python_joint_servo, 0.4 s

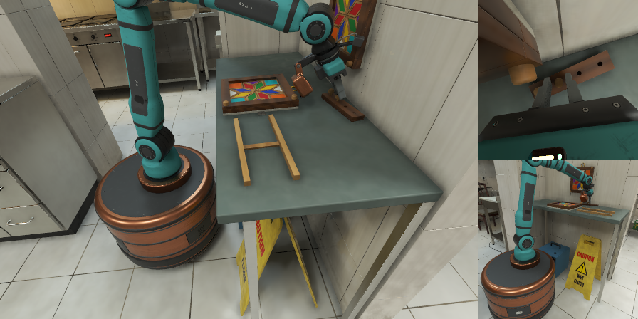R joints 20 6 101 9 47 160, 769 -233 904, 45 -4 -89, -8 -100 0, 28. Camera 396 -921 1232, 4 78 -63, 99 -10 -6
arm.servo_j([0.354, 0.106, 1.766, 0.164, 0.821, 2.787])
arm.gripper.move(0.028)

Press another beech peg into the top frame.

arm.servo_j([0.353, 0.108, 1.766, 0.164, 0.820, 2.788])
arm.gripper.move(0.000)
